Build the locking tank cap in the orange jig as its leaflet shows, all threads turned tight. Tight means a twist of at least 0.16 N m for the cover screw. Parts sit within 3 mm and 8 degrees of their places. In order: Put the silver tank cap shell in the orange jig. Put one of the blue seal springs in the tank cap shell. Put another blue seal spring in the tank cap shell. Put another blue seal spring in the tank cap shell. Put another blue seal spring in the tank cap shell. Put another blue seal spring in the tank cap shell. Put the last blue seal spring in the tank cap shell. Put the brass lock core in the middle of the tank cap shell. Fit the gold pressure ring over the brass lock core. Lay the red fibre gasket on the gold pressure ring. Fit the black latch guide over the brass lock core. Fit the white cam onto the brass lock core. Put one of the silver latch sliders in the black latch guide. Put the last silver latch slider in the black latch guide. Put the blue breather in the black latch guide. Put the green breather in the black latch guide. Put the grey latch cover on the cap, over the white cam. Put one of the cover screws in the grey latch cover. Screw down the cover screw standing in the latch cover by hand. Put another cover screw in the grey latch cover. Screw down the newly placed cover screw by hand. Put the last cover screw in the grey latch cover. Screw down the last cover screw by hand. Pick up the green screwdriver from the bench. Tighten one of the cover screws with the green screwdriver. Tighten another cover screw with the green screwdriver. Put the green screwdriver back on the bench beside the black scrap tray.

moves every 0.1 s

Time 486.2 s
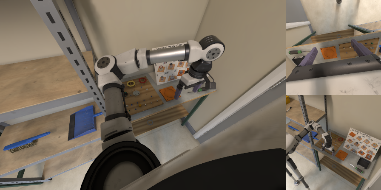C550 R554594329500600500409500459110e466556330

hold
B500498500
B500494499
B500489499
B499483498
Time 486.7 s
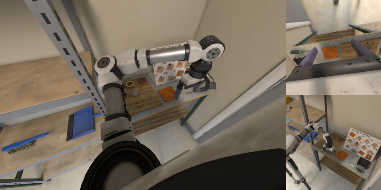C550 R554594329500600500409500459110e465556330

B499477497
B499472496
B499468496
B499465496
B499462496
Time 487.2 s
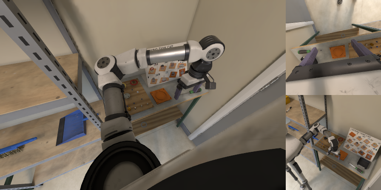C550 R554594329500600500409500459110e464556329

B499459495
B498458495
B498458495
B499458495
B499459495
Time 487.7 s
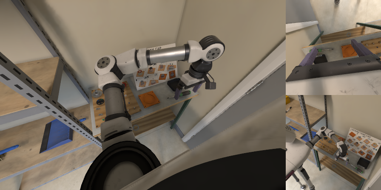C550 R554594329500600500409500459110e464556329

B499461496
B499464496
B499467496
B499471496
B499476497
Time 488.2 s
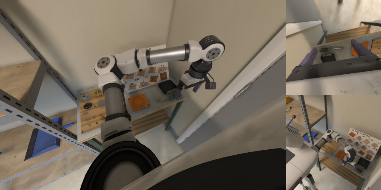C550 R554594329500600500409500459110e464556329

B499481498
B499487499
B500492499
hold
hold
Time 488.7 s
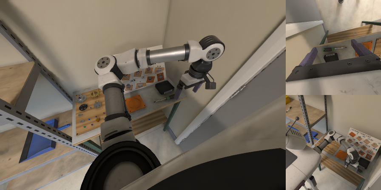C550 R554594329500600500409500459110e466556330

hold
hold
hold
B500498500
B499492500
B498482500
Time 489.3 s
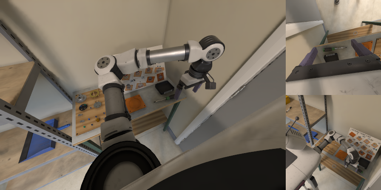C550 R554594329500600500409500459110e466556330

B497474500
B496470501
B496471501
B497477501
B499487500
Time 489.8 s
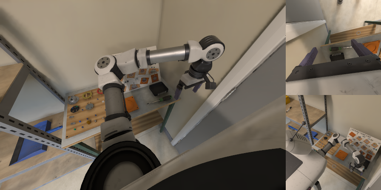C550 R554594329500600500409500459110e466556330

hold
hold
hold
hold
hold
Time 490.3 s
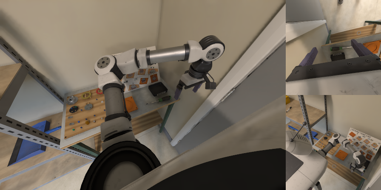C550 R554594329500600500409500459110e466556330

hold
R489502502500497500460e487493494
R478504504500493500460e474486487
R469505504500491500460e467491485
R464507505500489500500e465499484
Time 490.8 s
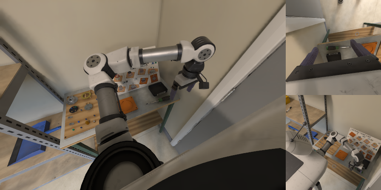C550 R546595330500600500412500452098e457552326

R458508507500487500462e460505481
R452509508500486500500e456509477
R449509508500485500500
R449510508500485500500
R449510508500485501500
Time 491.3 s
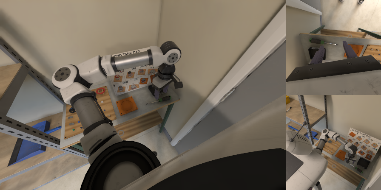C550 R521600334500600501428501431060e434557313

R448510508499485501500
R448509508500484500500
R449509508500484500500e469499460
R449509508500485501500e473490458
R449509508500485501500e477495461
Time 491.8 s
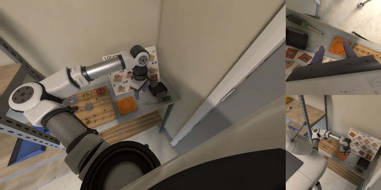C550 R493605339500600500451500413060e416558292

R449510508500485500500
R448510508500485500500
R448510508500484501500
R449509508500484501500
R449509508500485500500
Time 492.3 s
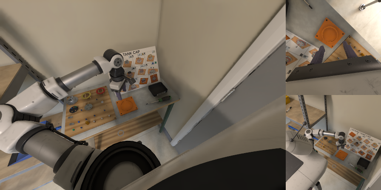C550 R466611343500600500478500403060e407562275

R448509508500485500500
R449510508500485500500
R449510508500484501500
R449509508500484501500
R449509508500485500500
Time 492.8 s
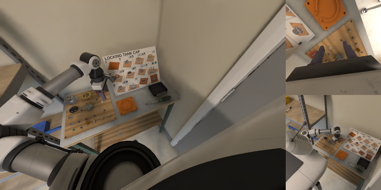C550 R438616347500600499506499400060e404565264

R449510508501485500500
R449510508500485501500
R449509508500485501500
R449509508500485500500
R449510507500484500500
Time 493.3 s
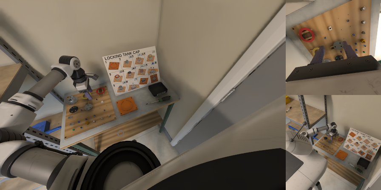C550 R411621352500600499534499406060e403568262

R449510508500484501500
R449510508501485501500
R450509508501485501500
R450509508500485501500
R450510509500485500500
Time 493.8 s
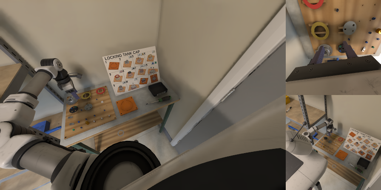C550 R383626356500600499560499420060e404570268

R454511508500486500500
R461511507500488501500
R474511505501492501500
R486511503501496501500
R495507502
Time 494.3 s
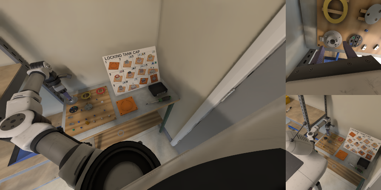C550 R365632358500600500573500432060e408574278

hold
hold
hold
hold
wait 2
R499506500
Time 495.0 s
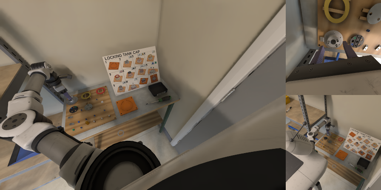C550 R365633359500600500573500432060e408574279

R499513500
R499517500
R500517500
R500515500
R500513500
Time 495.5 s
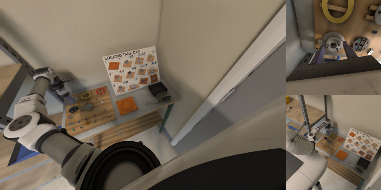C550 R365641358500600500573500432060e408578279

R500507500
hold
hold
R500500500500500500460
R500500500500500500460
R500500500500500500460
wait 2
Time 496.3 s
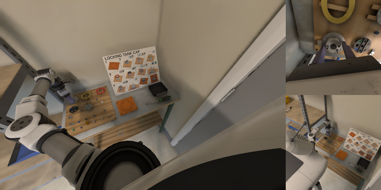C550 R365642358500600500573500432047e408579279

R500500500500500500460
R500500500500500500490
R500500500500500500490
R500500500500500500490
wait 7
R500492500
R503485500
R515480499
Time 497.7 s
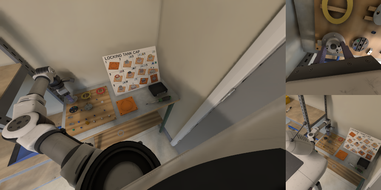C550 R366639358500600500573500432048e408577278

R528480497
R539486496
R546493495500501500500e493500478
R550497495
R551499495
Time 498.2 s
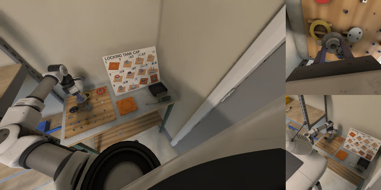C550 R389635356499600500573501431048e404575267

R551499495500501499500
R551499495
R551499495
R551500495
R551499496499501500500
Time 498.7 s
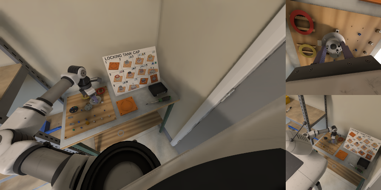C550 R416635353500600500572500431048e403575263

R551499496
R551499495500501500500
R551500495
R551499495500501499500
R551499496
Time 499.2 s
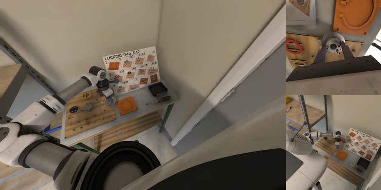C550 R443635350500600500571500429048e404574268

R550499495
R550500495e506503520
R546502496500501500500e506505520
R539504496
R526506497
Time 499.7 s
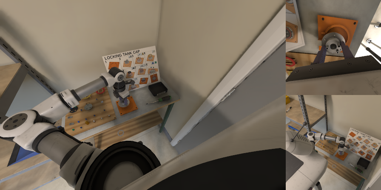C550 R467636348500600500570500429048e408575279

R513508499
R505505500
R501501500
hold
hold
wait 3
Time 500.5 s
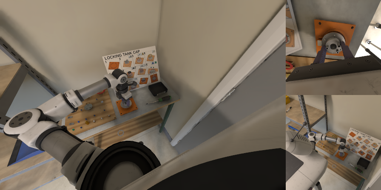C550 R469638348500600500570500429048e409576281

R500503499
R501507498499500499500
R501505498
R501501499
hold
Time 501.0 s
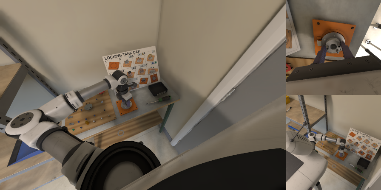C550 R469640347500600499570499429048e408577280

R501500500
hold
R500500501500500500500
R499501501
R499502500
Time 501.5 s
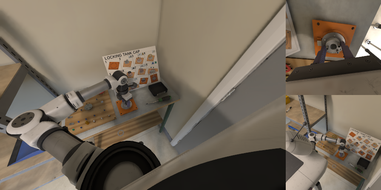C550 R469641348501600499570499429048e409577281

hold
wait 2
R500501500500500500510
R500501500500500500508
hold
hold
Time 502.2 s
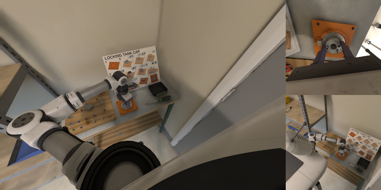C550 R469641348501600499570499429055e409577281

hold
hold
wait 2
R500492500
R498484498
R488480492500499500500
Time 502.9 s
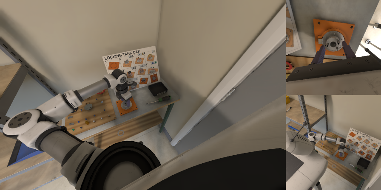C550 R469637347501600499570499429056e408576280

R477481486500498500500
R468487479500497500500
R462494475500496500464
R458498473500496500500
R457500472500496500500e493503452
